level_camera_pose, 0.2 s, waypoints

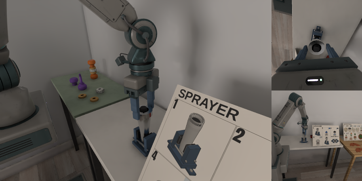R 9 261 422, 0 100 0, 62 0 79, 66. Base. Camera 411, -3 42 91, 100 6 0
R502565356500600500562500579066 B500500500

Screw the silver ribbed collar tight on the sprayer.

R502565356500600501514499599066
